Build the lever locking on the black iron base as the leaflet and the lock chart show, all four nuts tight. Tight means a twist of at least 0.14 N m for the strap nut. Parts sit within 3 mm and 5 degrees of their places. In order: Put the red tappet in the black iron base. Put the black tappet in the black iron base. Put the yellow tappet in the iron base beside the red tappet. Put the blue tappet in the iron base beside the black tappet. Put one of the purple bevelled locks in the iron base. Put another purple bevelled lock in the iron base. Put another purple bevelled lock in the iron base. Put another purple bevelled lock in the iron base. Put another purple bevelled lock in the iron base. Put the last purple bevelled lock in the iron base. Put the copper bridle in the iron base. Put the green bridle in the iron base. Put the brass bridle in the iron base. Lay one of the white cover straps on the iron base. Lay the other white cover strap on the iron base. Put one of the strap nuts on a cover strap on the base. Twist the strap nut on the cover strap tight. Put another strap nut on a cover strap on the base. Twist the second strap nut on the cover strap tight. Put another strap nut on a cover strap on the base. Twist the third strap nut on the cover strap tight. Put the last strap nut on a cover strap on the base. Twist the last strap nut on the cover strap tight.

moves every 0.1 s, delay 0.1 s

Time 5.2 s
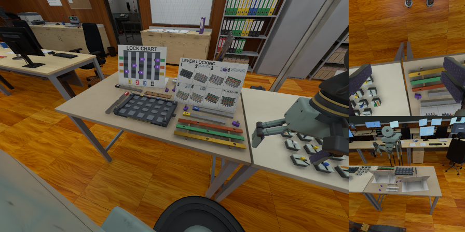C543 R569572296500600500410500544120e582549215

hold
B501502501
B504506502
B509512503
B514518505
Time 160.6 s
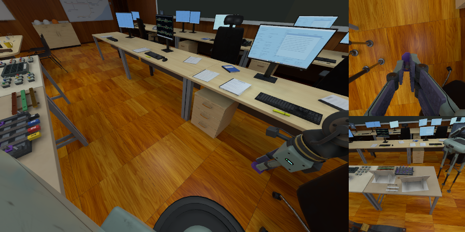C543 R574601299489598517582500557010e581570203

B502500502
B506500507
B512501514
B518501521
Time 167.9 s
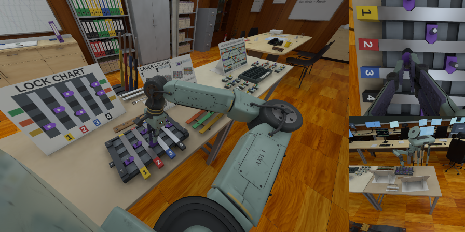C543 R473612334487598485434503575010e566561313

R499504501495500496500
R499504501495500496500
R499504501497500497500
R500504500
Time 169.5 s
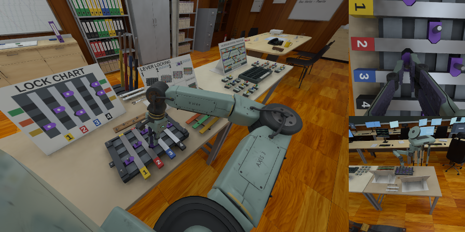C543 R473616334485598487433500575010e568564312

hold
hold
hold
hold
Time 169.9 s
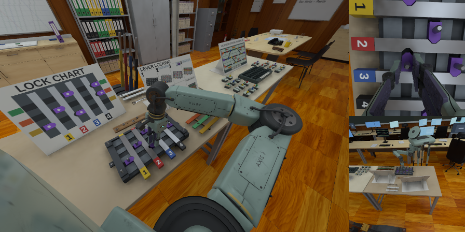C543 R473616334485598487433500575021e568564312

hold
R500493500
R500482500
R507471506501500499514
R518464516
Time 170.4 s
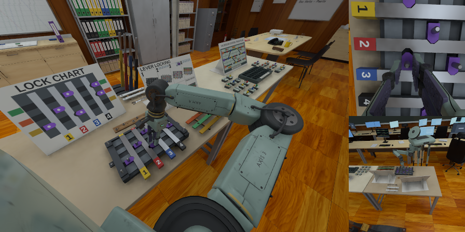C543 R473613335485598487433500575021e567562312

R530469528501500498500
R540483538502499498500
R546497542502499497500
R549501545502500497500
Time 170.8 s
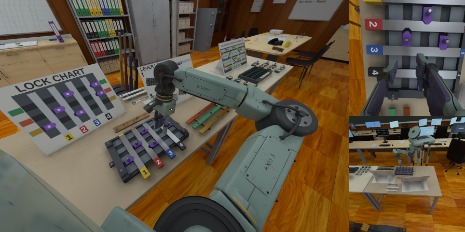C543 R485601345487599489433499574035e570559308

R549501545503500497500
R549501546503499496500
R549501545503499496500
R549501545503499496500
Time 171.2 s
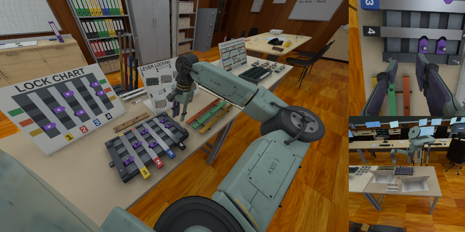C543 R505601364491599492433500574035e572561306

R549501545504499496500
R548501546504500496500
R549501546504500496500
R549501546503499496500
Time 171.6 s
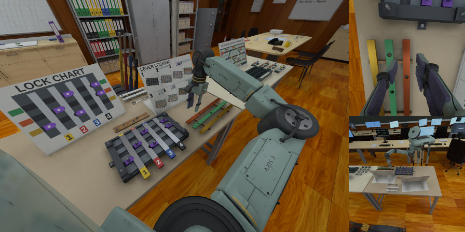C543 R525601383495600495432500573035e571561308

R545509542503499496500
R538523536503500497500
R526532525503500497500
R513533513
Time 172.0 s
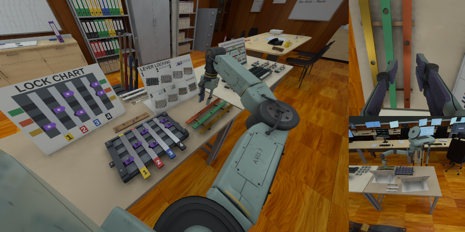C543 R544605400498600498432500573035e565563315

R503524504
hold
R499503500
hold
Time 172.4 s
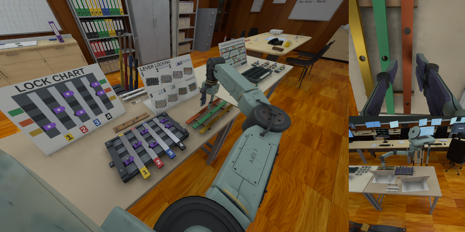C543 R548615403500600499431500573035e565567315

hold
hold
R501508500
R501516500
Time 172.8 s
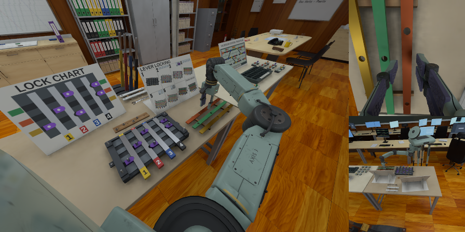C543 R547615403500600500431500573035e565567315

R501518500
R500514500
R500508500
hold
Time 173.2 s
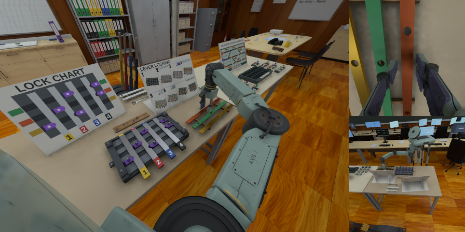C543 R548622403500600500431500573035e566570315

hold
R500500500500500500476
hold
hold
hold
